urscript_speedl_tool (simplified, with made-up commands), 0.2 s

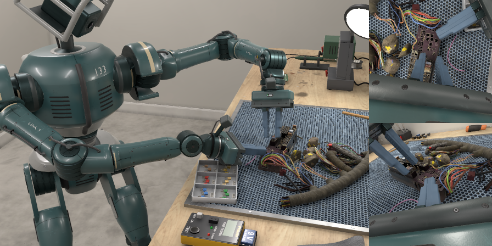R 191 589 1092, 94 25 22, 23 0 -97, 0. L 229 563 1145, -5 89 -46, -89 17 43, 21. Camera 636, -1 42 91, 100 3 0

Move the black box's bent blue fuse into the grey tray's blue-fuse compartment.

right: speedl(in_tool([0.000, 0.000, 0.000, 0.00, 0.00, 0.00]), a=5)
right: rq_move(255)
left: speedl(in_tool([-0.001, -0.001, 0.002, 0.00, 0.00, 0.00]), a=5)
left: rq_move(206)
